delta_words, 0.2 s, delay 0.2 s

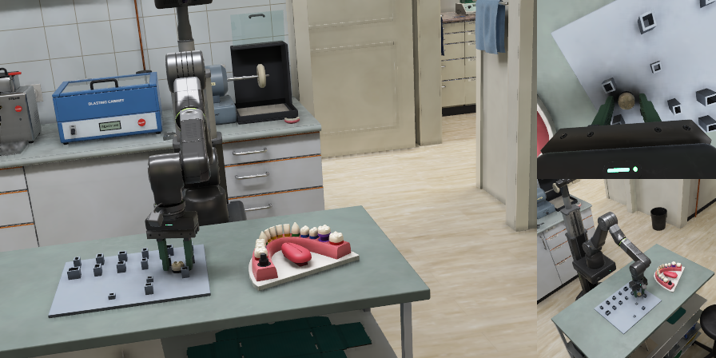R -265 662 1516, 0 100 0, -99 0 13, 45. Base. Camera 1567, -3 30 95, 100 8 0

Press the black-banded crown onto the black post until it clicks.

R down 2 tipaway 0 close 40 B500500500
